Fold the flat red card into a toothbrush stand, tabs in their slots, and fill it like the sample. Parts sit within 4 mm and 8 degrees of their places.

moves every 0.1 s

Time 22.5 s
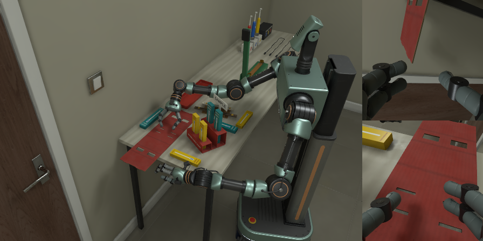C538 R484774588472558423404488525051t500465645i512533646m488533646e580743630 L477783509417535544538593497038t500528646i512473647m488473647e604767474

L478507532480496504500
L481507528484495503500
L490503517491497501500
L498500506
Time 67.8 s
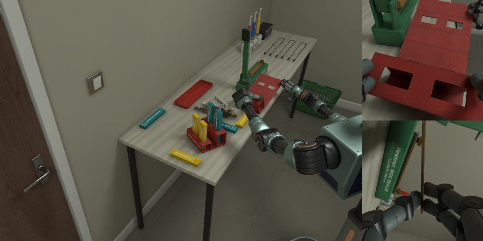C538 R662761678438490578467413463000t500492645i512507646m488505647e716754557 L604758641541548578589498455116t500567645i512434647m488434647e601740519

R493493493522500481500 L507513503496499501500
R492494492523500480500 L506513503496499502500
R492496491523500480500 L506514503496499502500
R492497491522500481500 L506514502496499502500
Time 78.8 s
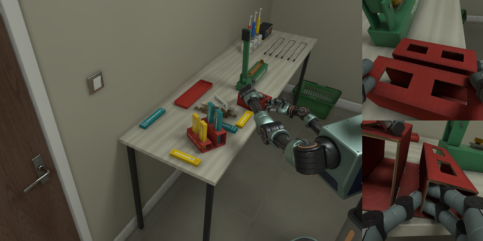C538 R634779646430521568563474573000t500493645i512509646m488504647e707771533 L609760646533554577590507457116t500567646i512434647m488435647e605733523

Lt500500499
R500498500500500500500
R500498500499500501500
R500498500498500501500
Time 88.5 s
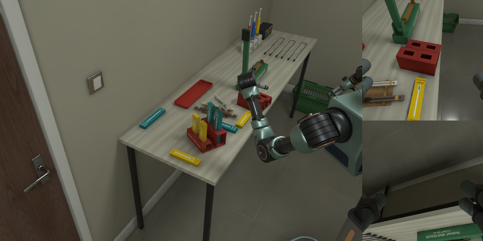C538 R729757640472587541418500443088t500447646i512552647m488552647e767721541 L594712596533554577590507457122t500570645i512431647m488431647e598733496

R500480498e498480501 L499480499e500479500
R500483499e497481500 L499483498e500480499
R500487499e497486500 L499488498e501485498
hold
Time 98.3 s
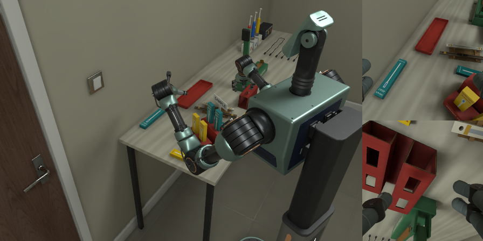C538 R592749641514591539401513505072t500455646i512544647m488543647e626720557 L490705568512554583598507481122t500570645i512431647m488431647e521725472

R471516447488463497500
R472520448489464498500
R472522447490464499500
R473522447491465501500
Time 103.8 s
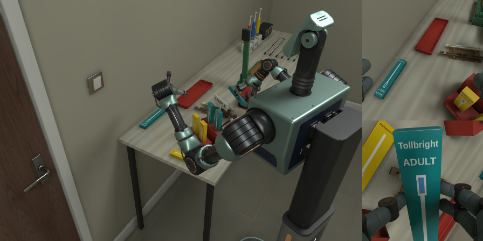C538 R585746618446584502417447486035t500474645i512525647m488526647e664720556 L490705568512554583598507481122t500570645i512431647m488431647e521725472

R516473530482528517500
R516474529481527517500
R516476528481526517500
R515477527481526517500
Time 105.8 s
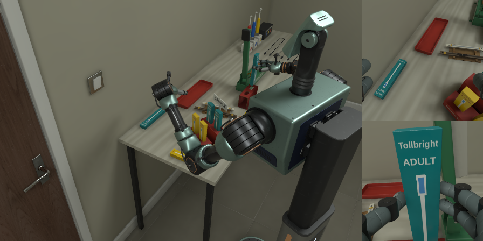C538 R615725668418521553555501584035t500474645i512525647m488526647e682706559 L490705568512554583598507481122t500570645i512431647m488431647e521725472

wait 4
R499498498
hold
hold
hold
R499504497
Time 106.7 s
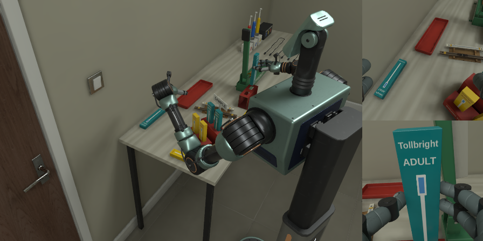C538 R615725668418522553555500584035t500474645i512525647m488526647e682705559 L491705568512554583598507481122t500570645i512431647m488431647e521725472

R499510496501500501500
R499513496
R499511497
R499505498
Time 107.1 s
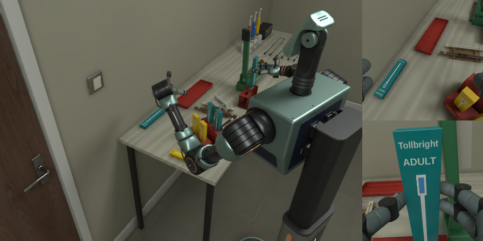C538 R614730667418520554555500584035t500474645i512525647m488526647e680708559 L491705568512554583598507481122t500570645i512431647m488431647e521725472

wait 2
R500498498
hold
R500499498
R500501498
R500503498
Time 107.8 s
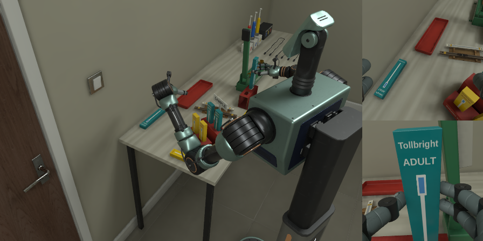C538 R614731667418520554555500584035t500474645i512525647m488526647e680708558 L491705568512554583598507481122t500570645i512431647m488431647e521725472

R500503499
R500503499
R500503498
R500502498
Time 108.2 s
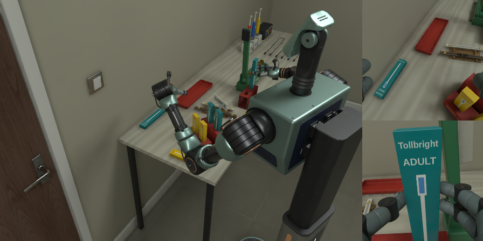C538 R614733667418520554555500584035t500474645i512525647m488526647e679709559 L490705568512554583598507481122t500570645i512431647m488431647e521725472

hold
hold
R500510498
R500522498
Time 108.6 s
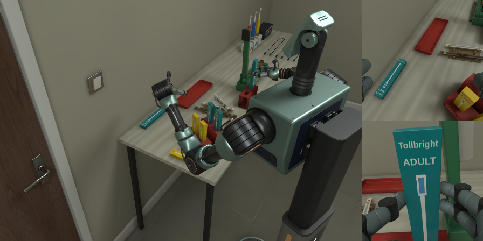C538 R614736667418520554555500584035t500474645i512525647m488526647e678710559 L491705568512554583598507481122t500570645i512431647m488431647e521725472

R500527498
R500527499
R500526498
R499524498
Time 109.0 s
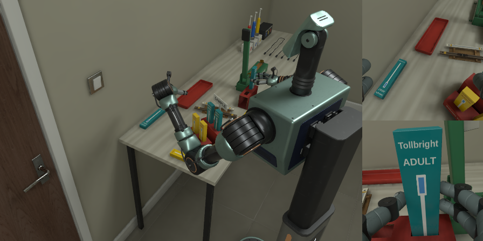C538 R614748667418520554555500584035t500474645i512525647m488526647e671713560 L490705568512554583598507481122t500570645i512431647m488431647e521725472

R500517498
R499508498
R500502498
R500500498
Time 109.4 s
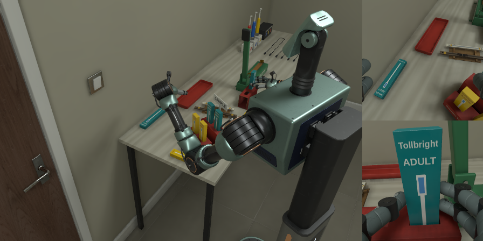C538 R614753667418520554555500584035t500474645i512525647m488526647e667714561 L490705568512554583598507481122t500570645i512431647m488431647e521725472

hold
hold
Rt500505499i500495499m500496499
Rt500499500i500499500m500499500
Rt500498500i500502500m500502500
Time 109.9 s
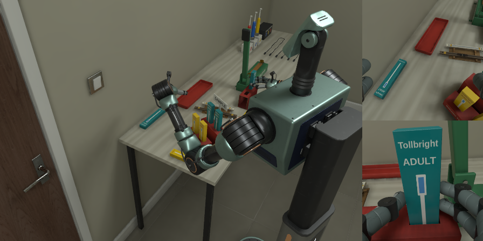C538 R614753667418520554555500584036t500473646i512526647m488526647e667714561 L491705568512554583598507481122t500570645i512431647m488431647e521725472

Rt500498500i500503500m500503500
Rt500497500i500504500m500504500
Rt500493500i500507500m500507500
Rt500494500
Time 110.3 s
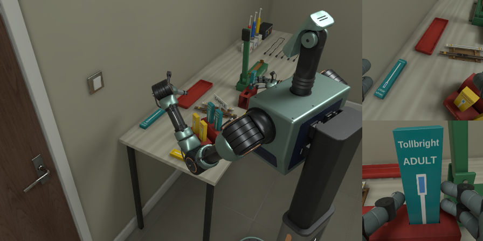C538 R614754667418520554555500584044t500469646i512530647m488530647e667714561 L491705568512554583598507481122t500570645i512431647m488431647e521725472

Rm500504500
hold
hold
R504497496
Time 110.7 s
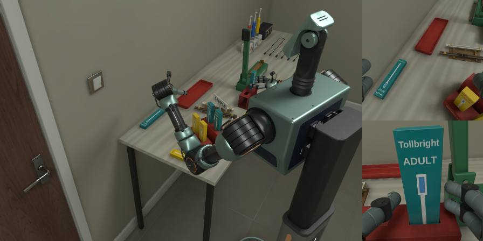C538 R614754667418520554555500584052t500465646i512534647m488534647e667714561 L491705568512554583598507481122t500570645i512431647m488431647e521725472

R510495492
R517494488
R521493485
R517494487
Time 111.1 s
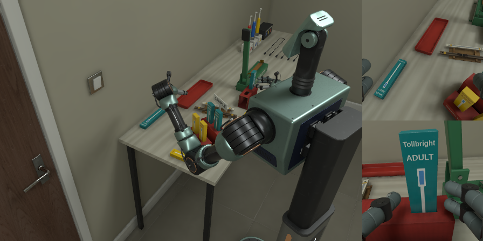C538 R621752663418521554555500584052t500465646i512534647m488534647e675714557 L491705568512554583598507481122t500570645i512431647m488431647e521725472

hold
hold
hold
hold
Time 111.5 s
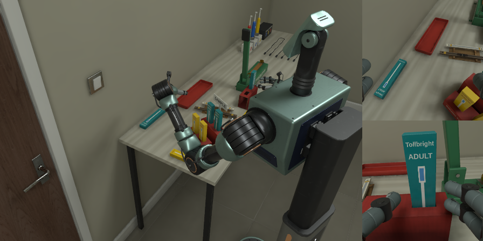C538 R622752662418520554555500584052t500465646i512534647m488534647e678713555 L490705568512554583598507481122t500570645i512431647m488431647e521725472

R520500492502493491500t500498500i500502500m500502500 L507490491
R540502486503486481500 L515482483
R553502484504482475500 L519479480500501500500
R555502485503481473500 L517482482500501500500
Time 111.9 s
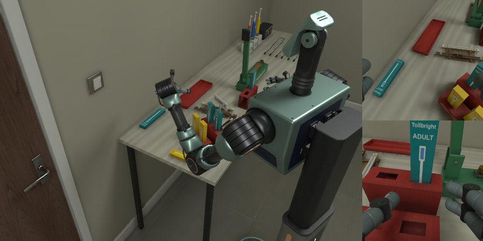C538 R636753658417537541539486591055t500464646i512535647m488535647e683706558 L495700563512554583598507481122t500570645i512431647m488431647e522726472

R556501486502481472500 L509489488
R552501486501482473500
R550499486501483474500
R544498487500486477500
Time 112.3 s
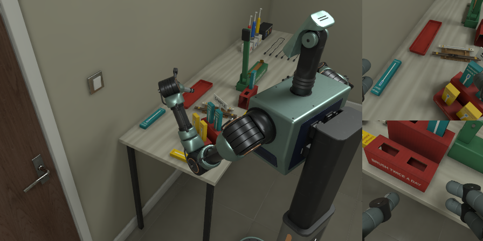C538 R657755653427564524510475596055t500463646i512536647m488535647e686696563 L498697561512554583598507481122t500570645i512431647m488431647e523726472

R528498491500492486500
R509499495500497495500
hold
hold
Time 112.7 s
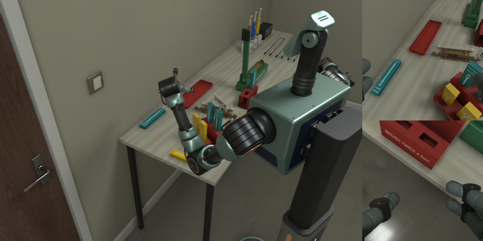C538 R667755650437576516495475597055t500463646i512536647m488535647e686694564 L498697561513554583598507481122t500570645i512431647m488431647e523726472

hold
hold
hold
R499498498 L499499498
L499499498
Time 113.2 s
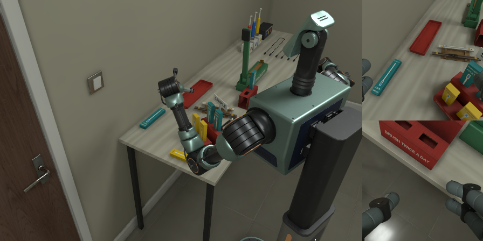C538 R666755650437576516495475597055t500463646i512536647m488535647e686694564 L498697561513554583598507480122t500570645i512431647m488431647e522726472

hold
hold
B497501502
B489504509
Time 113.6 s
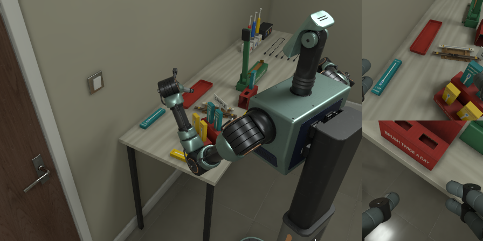C538 R666755650437576516495475597055t500463646i512536647m488535647e686694564 L497697561512554583598507481122t500570645i512431647m488431647e522726471

B476508519
B464511529
B454514537
B446517543
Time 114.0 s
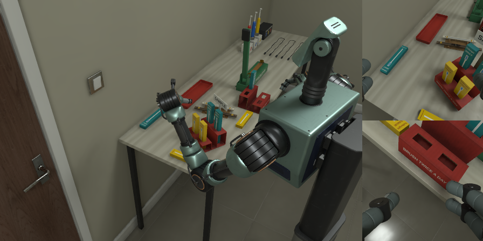C538 R654755639436576510486475596055t500463646i512536647m488535647e684694556 L494697533504554584599507490122t500570645i512431647m488431647e526726451

B440519548
B438518549
B439517549
B443516546
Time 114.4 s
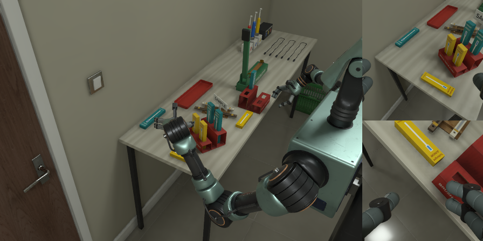C538 R638755618435576501472475593055t500463646i512536647m488535647e678694542 L495697491492554584600507504122t500570645i512431647m488431647e538726415

B447516544
B455514537
B467511527
B478507518
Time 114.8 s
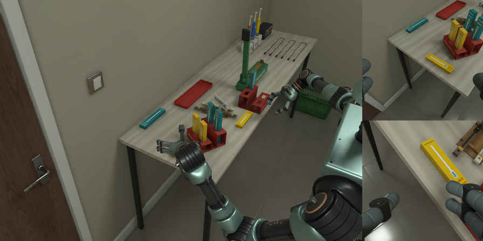C538 R628754602435576495463475589055t500463646i512536647m488535647e675694530 L499697461484554583599507514122t500570645i512431647m488431647e551726389

hold
B503501504
B513501505
B522503510
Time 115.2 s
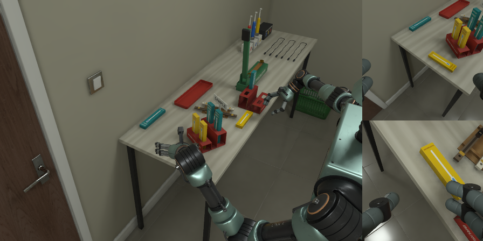C538 R623756604435576493461475589055t500463646i512536647m488535647e672694530 L496697461482554582598508516122t500570645i512431647m488431647e551726386

B530505515
B538507520
B546508523
B553509526
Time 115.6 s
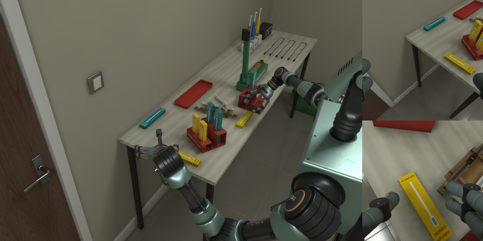C538 R594755608436576489456475586055t500463646i512536647m488535647e651694537 L476697458477554581597507522122t500570645i512431647m488431647e537726387

B558510529
B561511531
B564511532
B565512533
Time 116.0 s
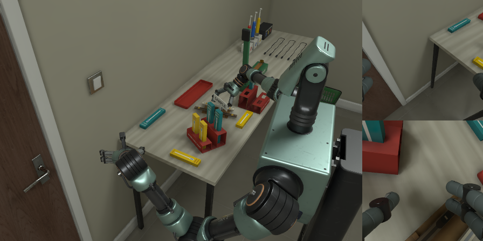C538 R549755614437576483448475582055t500463646i512536647m488535647e614694547 L446697453470554578595507531122t500570645i512431647m488431647e514726388

B566512534
B563511532
B561510531
B558510530
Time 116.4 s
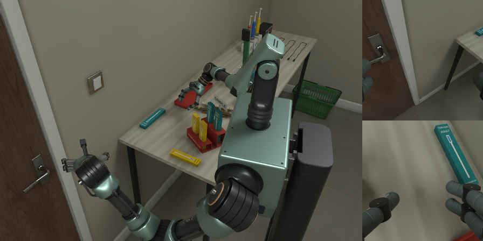C538 R503755614439576477440475576055t500463646i512536647m488535647e574694555 L416697444463554575591507540122t500570645i512431647m488431647e490726386

B554509527
B546508523
B539507520
B532505517
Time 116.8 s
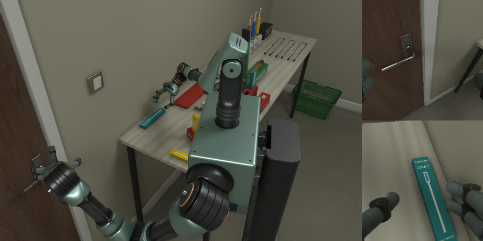C538 R471755612441576473435475572055t500463646i512536647m488535647e543694557 L395697436458554573589507546122t500570645i512431647m488431647e472726383

B522503511
B514502507
hold
hold
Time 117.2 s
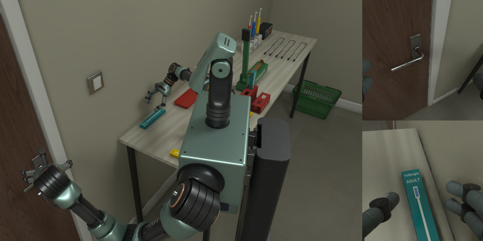C538 R463755611441576472434475571055t500463646i512536647m488535647e533694558 L390697434457554572588507547122t500570645i512431647m488431647e466726382

hold
hold
hold
hold
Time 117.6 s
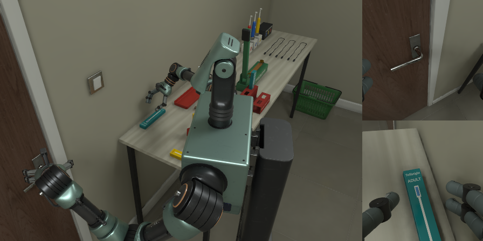C538 R463755611441576472434475571055t500463646i512536647m488535647e533694558 L391697434457554572588507548122t500570645i512431647m488431647e466726382

hold
hold
hold
hold
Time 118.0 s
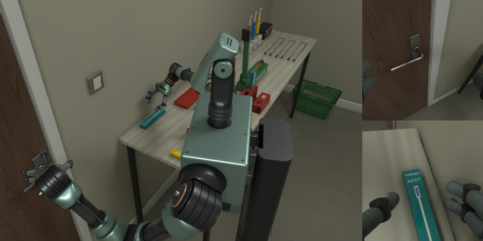C538 R463755611441576472434475571055t500463646i512536647m488535647e533694558 L391697434457554572588507548122t500570645i512431647m488431647e466726382

R504508493504496489500
R507517489508492477500
R507518489513492472500
R506515491517493470500
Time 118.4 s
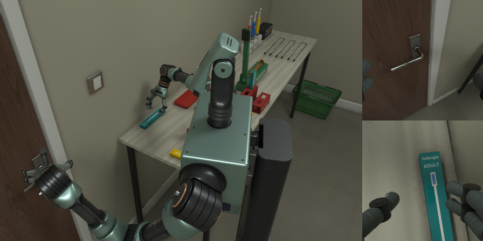C538 R465762608466591477423487563055t500463646i512536647m488535647e531696556 L390697434457554572588507548122t500570645i512431647m488431647e466726382

R505512493520494471500
R501509494523496473500
R489508499525498481500
R479507503524499489500
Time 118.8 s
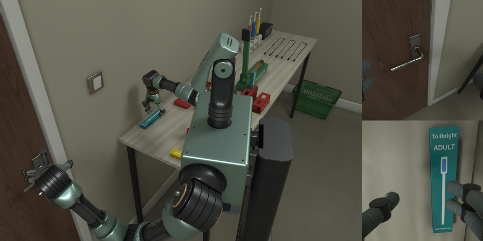C538 R464767608503599512417496556055t500463646i512536647m488535647e525705551 L391697434457554572588507548122t500570645i512431647m488431647e466726382

R484503503515500496500
R495501501507500499500
hold
hold
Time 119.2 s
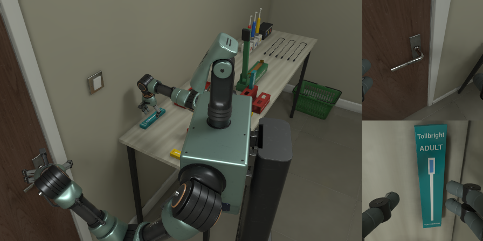C538 R461768609506598521417493555055t500463646i512536647m488535647e521708548 L390697434457554572588507547122t500570645i512431647m488431647e466726382

hold
hold
hold
R501498499
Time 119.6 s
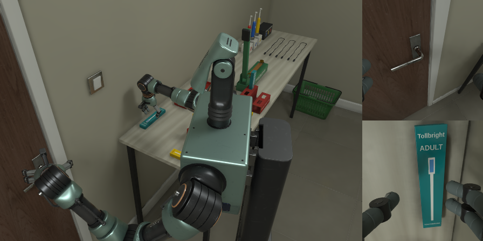C538 R461768609506598521417493555055t500463646i512536647m488535647e521708548 L390697434457554572588507548122t500570645i512431647m488431647e466726382

hold
hold
R498507502t500505500i500495500m500495500
R494514505
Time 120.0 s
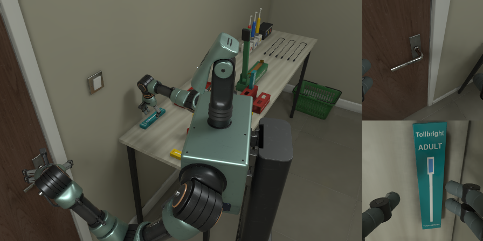C538 R460771610505598521417493555052t500465646i512534647m488534647e520708547 L391697434457554572588507548122t500570645i512431647m488431647e466726382

R493517503t500505500i500494500m500495500
R495516502500501499500t500505500i500494500m500495500
R499515501t500505500i500494500m500495500
R500513499t500505500i500494500m500495500
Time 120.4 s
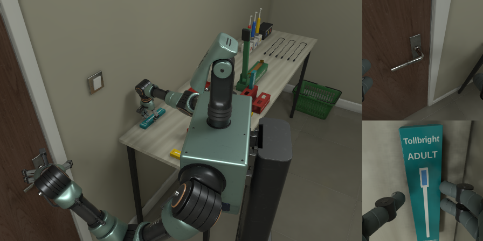C538 R458778611507598521417494556040t500471646i512527647m488528647e512708545 L390697434457554572588507548122t500570645i512431647m488431647e466726382

R501510499t500506500i500494500m500495500
R501506498t500501500i500500499m500495500
Rt500503499i500497499m500498499
R502501498t500507498i500495499m500495499
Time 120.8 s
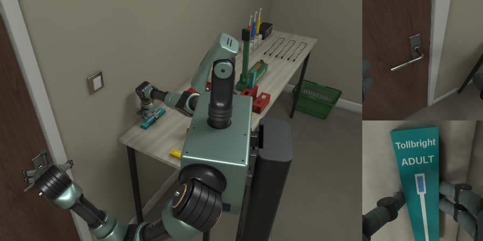C538 R458780611506598521417493556037t500472646i512526647m488527647e511708544 L391697434457554572588507548122t500570645i512431647m488431647e466726382

Rt500512497i500491498m500492498
Rt500512497i500491498m500491498
Ri500491498m500490498
hold
R501497499
R501485499
